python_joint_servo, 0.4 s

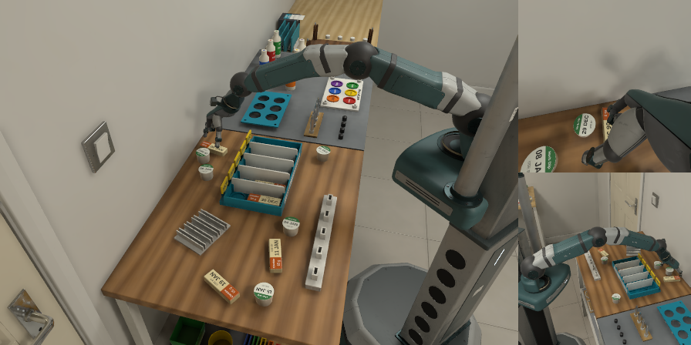R joints -39 64 51 35 50, 629 510 72, -25 39 -89, 96 -1 -27, 67, tips 16 3 125, 21 42 64, 4 127 121. Torso joints 667. Base. Camera -370 969 866, 63 -41 -65, -55 -83 -1
arm.servo_j([-0.684, 1.125, 0.896, 0.609, 0.875])
arm.gripper.move(0.067)
arm.move_thumb(0.016, 0.003, 0.125)
arm.move_index(0.021, 0.042, 0.064)
arm.move_middle(0.004, 0.127, 0.121)
torso.move(0.667)
base.move(0.000, 0.000, 0.000)

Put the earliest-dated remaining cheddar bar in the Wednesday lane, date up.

arm.servo_j([-0.683, 1.104, 0.958, 0.530, 0.576])
arm.move_index(0.020, 0.042, 0.064)
